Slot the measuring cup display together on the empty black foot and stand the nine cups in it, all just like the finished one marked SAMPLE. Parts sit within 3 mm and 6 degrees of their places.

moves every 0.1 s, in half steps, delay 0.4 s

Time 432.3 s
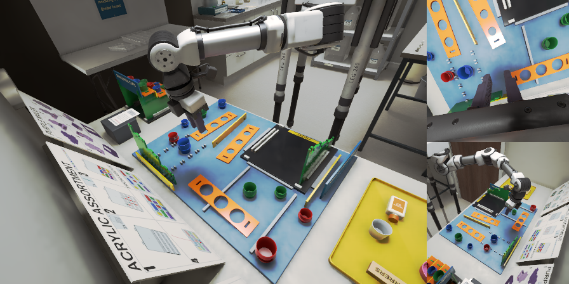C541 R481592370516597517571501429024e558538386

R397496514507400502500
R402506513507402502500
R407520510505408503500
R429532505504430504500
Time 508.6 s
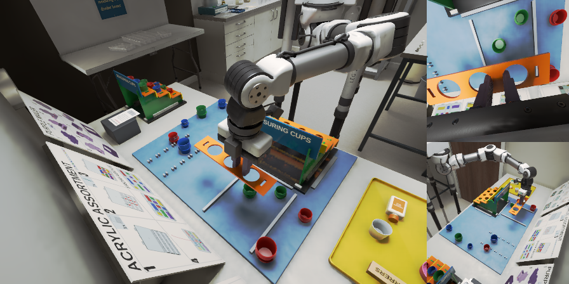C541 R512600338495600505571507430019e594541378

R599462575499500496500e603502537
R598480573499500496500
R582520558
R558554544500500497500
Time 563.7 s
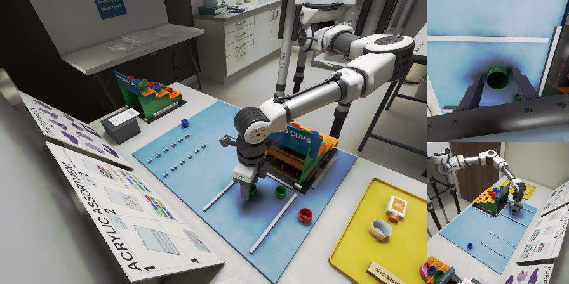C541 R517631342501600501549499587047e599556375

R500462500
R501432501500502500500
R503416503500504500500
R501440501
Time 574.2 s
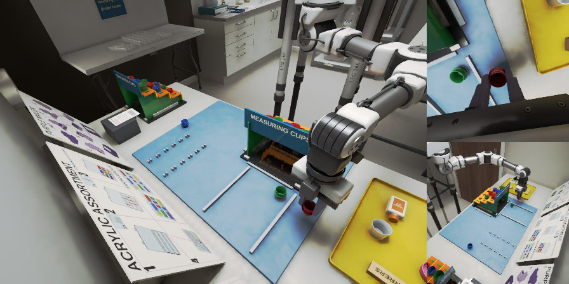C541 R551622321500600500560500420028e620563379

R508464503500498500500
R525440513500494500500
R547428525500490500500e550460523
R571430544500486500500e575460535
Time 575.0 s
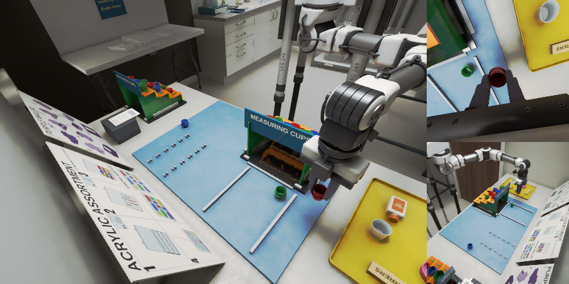C541 R556608324500600500563500423028e626556382

R553492616503472500500e580492571
R533498624503472500500e567496566
R514506627501472501500e553496560
R497520626501474501500
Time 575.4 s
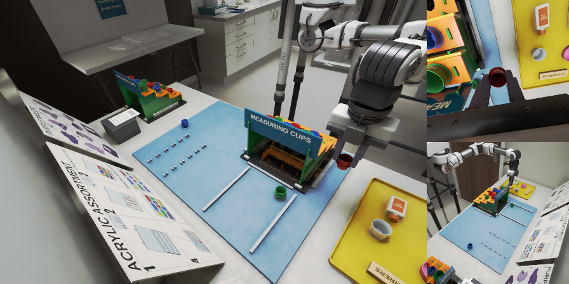C541 R574599339500600500575500434028e645551393

R485534618501478499500
R482552588503484500500
R486564556503488500500
R491562526e500522497
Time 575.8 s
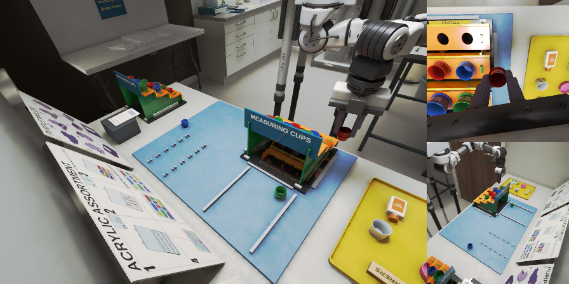C541 R582599364500600500587500450028e660550407

R495546510
R499524501
hold
hold
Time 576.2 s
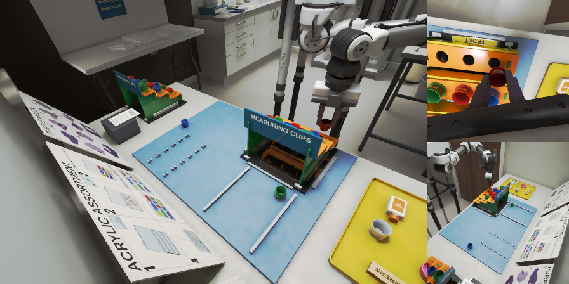C541 R579608382500600500592500461028e664553412

hold
R500506500
R499512501
R499518501
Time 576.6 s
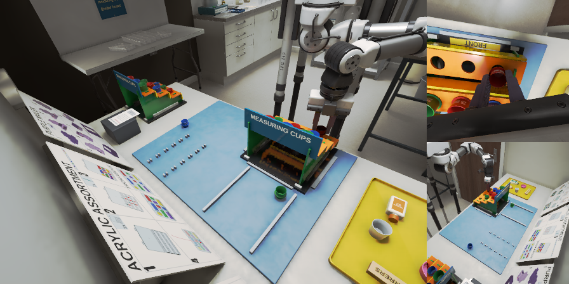C541 R579614384500600501592500462028e664555411

R500520500
R500518500
R500514500
hold
hold
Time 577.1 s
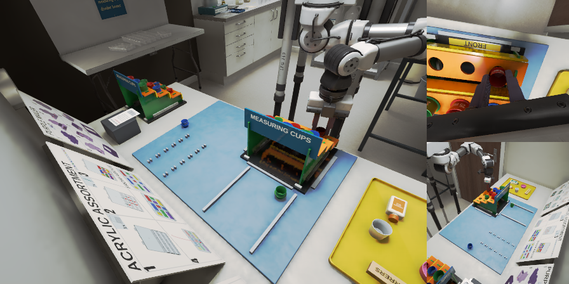C541 R578617384500600501592500462028e664556411

hold
R500500500499500501510
R500500500499500501509
hold
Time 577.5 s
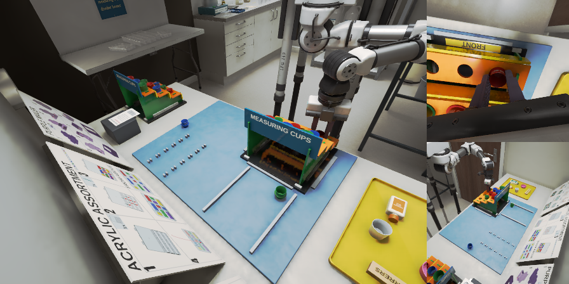C541 R578619384500600501592500462028e664558411

hold
hold
hold
R500492500
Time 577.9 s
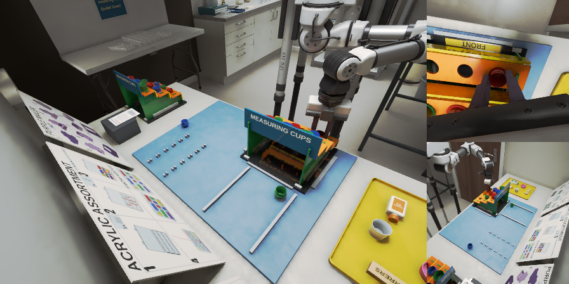C541 R578619384500600500592500462028e665558411

R500476500
R497452497501504499500
R493430493501508499500e492462494
R483414481501516499515e478452482
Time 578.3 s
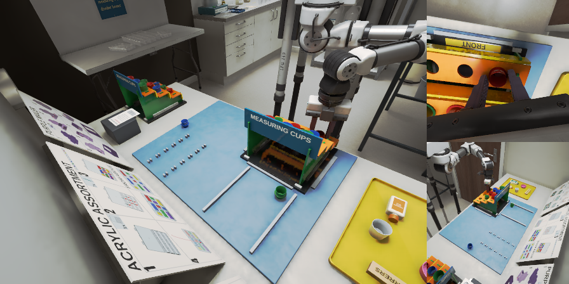C541 R578619384500600500592500462037e665558411

R468404464501530499500
R451404448503546497500
R438414434503558497500
R428430425504568496500e410462430
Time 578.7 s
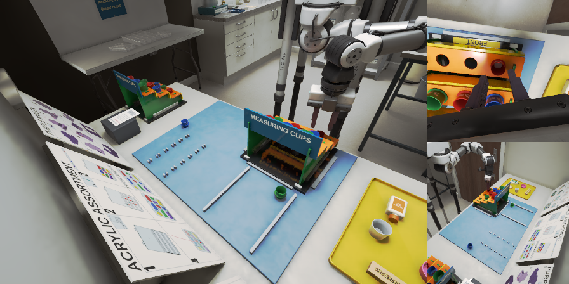C541 R577608383500600500591500458037e664554411

R422442419503574495500e400444439
R420452413503576495500e394458442
R419464409500578494500e390482443
R419490409500578494500e388504444
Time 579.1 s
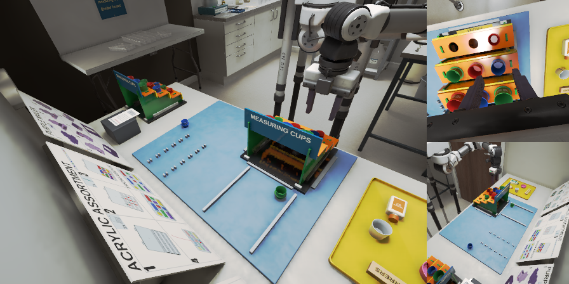C541 R567589372502600502571500430052e653546401

R420522413500576494500e395520452
R433560425499564496500e417536461
R455596446497544497500e448548472
R476614470496524498500e477556480
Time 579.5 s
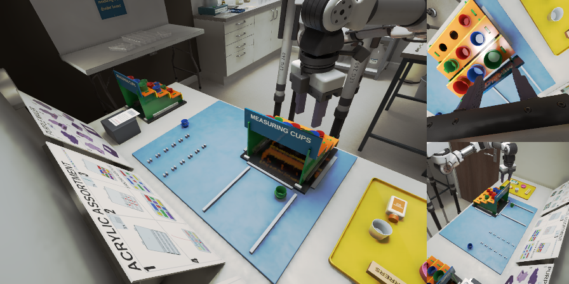C541 R551580354507600503525501403052e631538388

R491618487497510500500e498558489
R497612497e503558492
R500604500e506554495
R500586500e502542496
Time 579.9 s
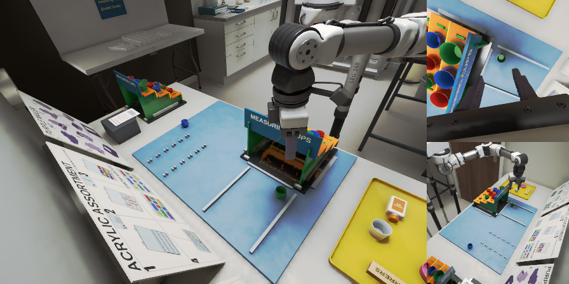C541 R539594341510599500485502401052e614545380

R500564500e500532497
R500538500e499516499
R500516500e500504500
Re500500500
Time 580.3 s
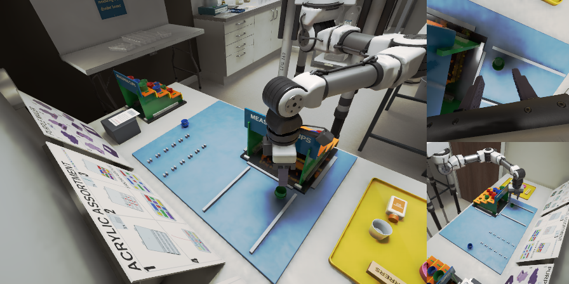C541 R538616340511599499483501401052e614556378

hold
R500500500
R500510500
R503520500500502500500
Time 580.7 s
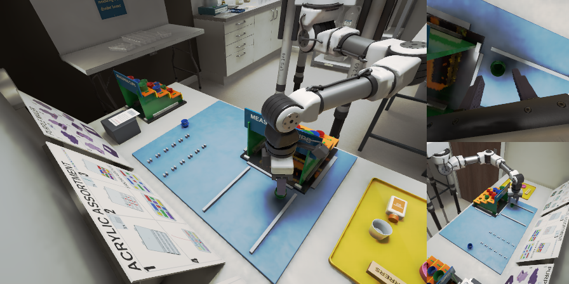C541 R538623340511599499483500401052e614560378

R504532499
R504538499
R504536499
R503528500
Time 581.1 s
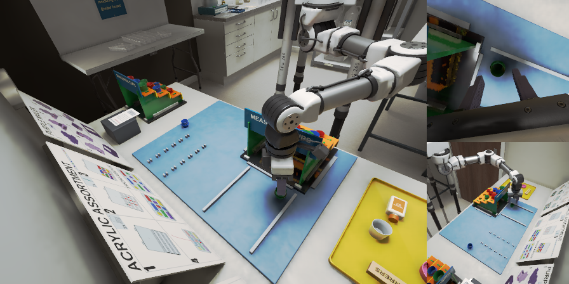C541 R538624340510599499483500401052e614561378

R503516500
hold
hold
R500500500500500500472
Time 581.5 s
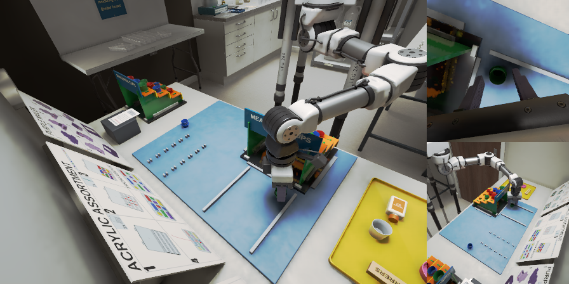C541 R539631339510599499482500402052e614565378

hold
hold
hold
hold
hold
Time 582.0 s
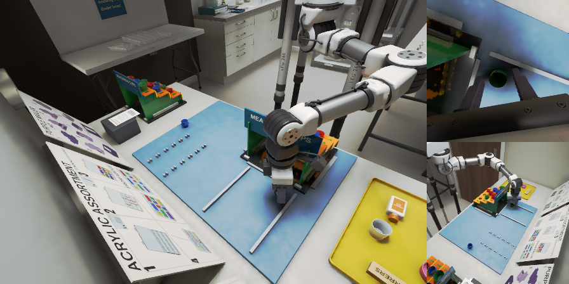C541 R539633340510599498482500402052e615566378

R500496500
R500482500
R500464500
R500440500e497462500
R500426500
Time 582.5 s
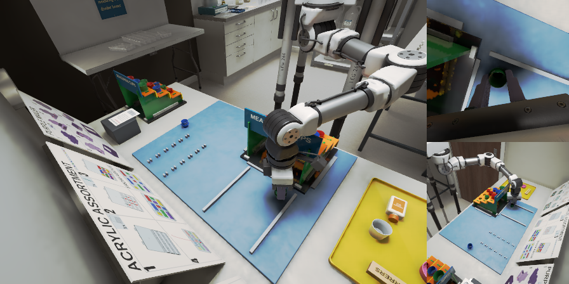C541 R539633340510599499482500402029e615566378

R500446500
R500478500
hold
hold
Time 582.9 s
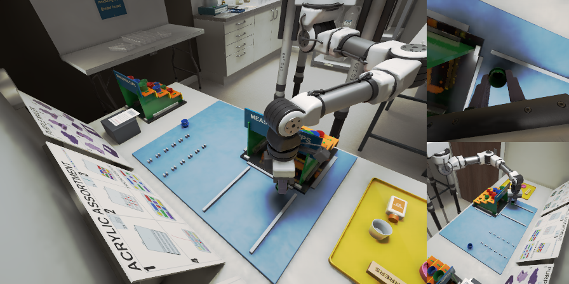C541 R539624339510599498482500402029e615562378

hold
hold
R500482500
R500460500
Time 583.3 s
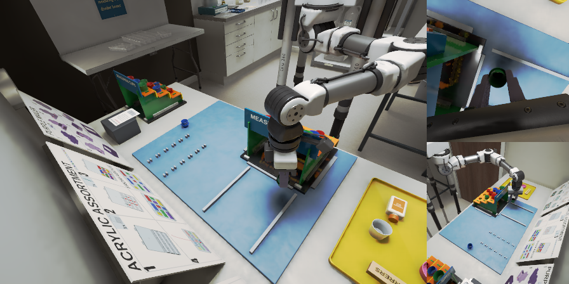C541 R539619340510599499482500402029e615558378

R500430500
R501410501501500499500e496454504
R503388506e497438508
R506374513500498500500e499434511
R517372531500494500500e510436518
R527382551501490499500e524438524
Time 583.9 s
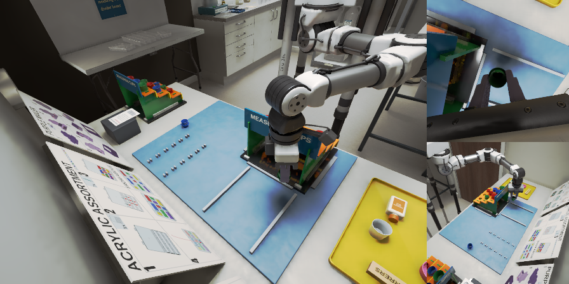C541 R539611340510599498482500402029e615555378

R542424580501486499500e551458530
R554470602501482499500e576480534
R560518612501482499500e587502535
R560550612501482499500e586514536
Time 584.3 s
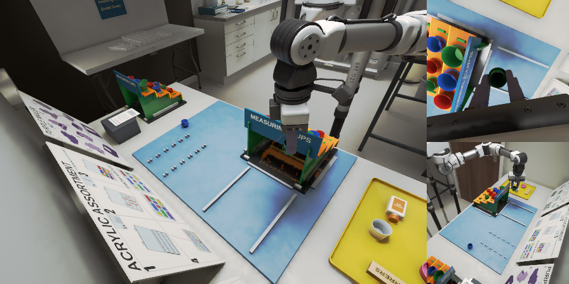C541 R541586342510599499484500401029e615542381

R558572607503482500500e580526536
R555580604503482500500e575532535
R551586599503482500500e568536533
R549594593503484500500e559540533
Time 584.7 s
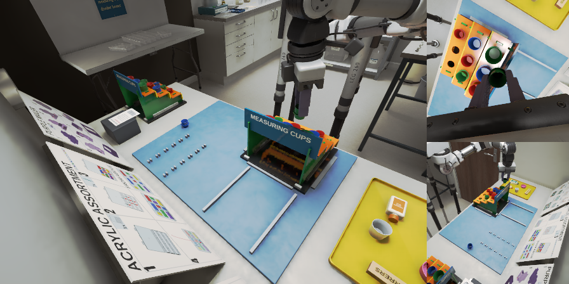C541 R551577361511599499495500400029e629536387

R537596574503488500500e545542524
R526592550501492501500e530542516
R513572526
R505552512
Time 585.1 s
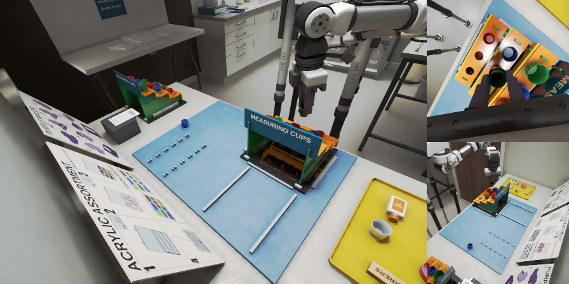C541 R562593382511599501508500400029e644542395

R500526503500500500500
hold
hold
hold
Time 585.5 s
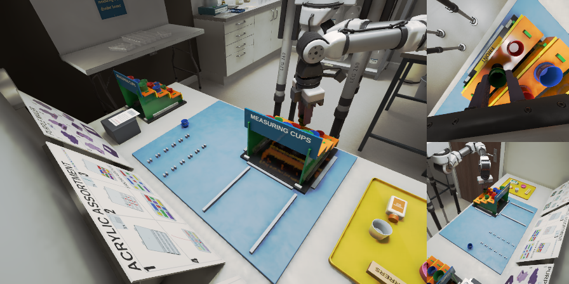C541 R568611394511599502514500401029e651550398

R501506499
R501514499
R500520500
R500522500
R500520500
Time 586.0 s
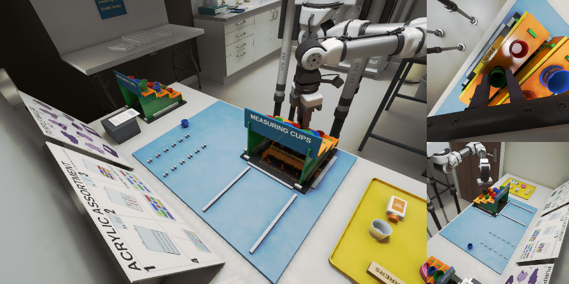C541 R568614394511599502514500401029e651552398

R500514500
hold
R500502500
hold
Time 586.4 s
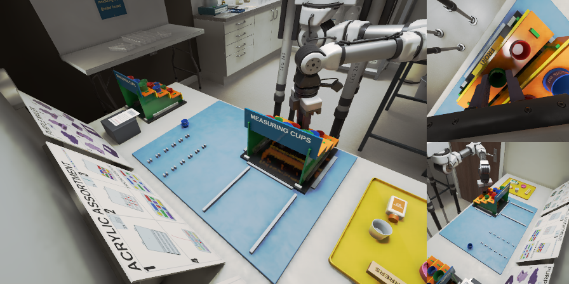C541 R568618394511599502514501401029e651554398

hold
R499500499500500500510
R500500500500500500508
R500500500
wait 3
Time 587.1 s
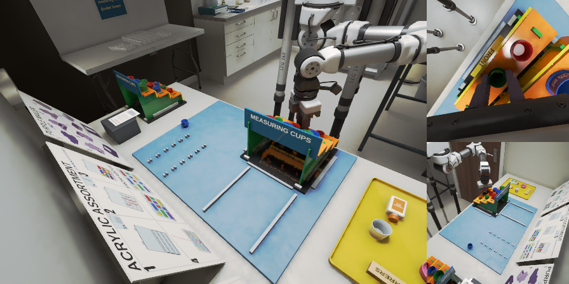C541 R568620394511599502514500401029e651555398

R500492500
R500474500
R496452501
R486430505500502500500e489460497
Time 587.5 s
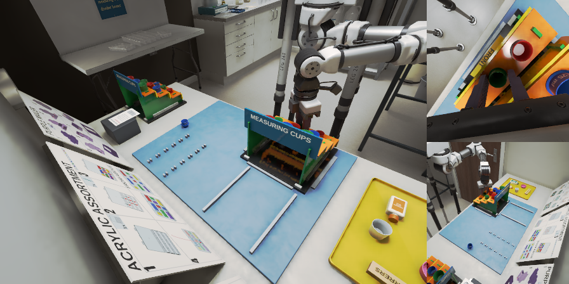C541 R568620394511599502514500401037e651555398

R461422513499506501515e464452481
R429424526499510501500e431452459
R402442537501514501500e400460442
R384464542500516503500e380466438
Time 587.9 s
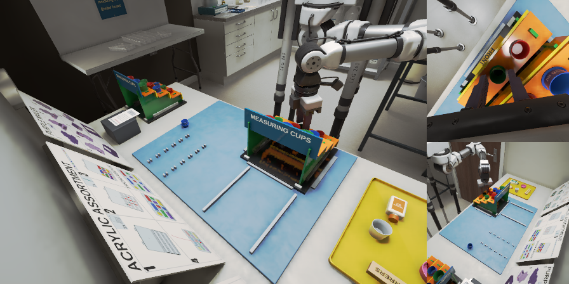C541 R568614394511599502514500401037e651553398

R379484544501516504500e369478443
R377498546501516504500e364484453
R376508544501516504500e362490463
R376516544500518503500
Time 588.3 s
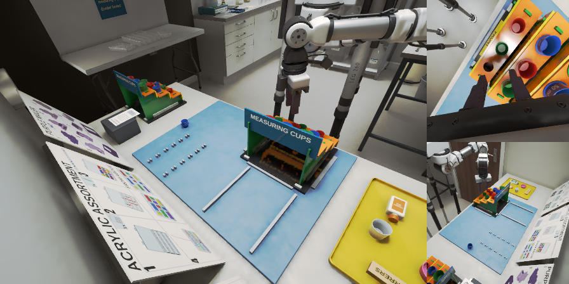C541 R555599399510600501508500400048e639543391

R376522544500518506500
R376524544500518506500e367510493
R377526543501516504500e371512503
R377526543501516504500e372516513
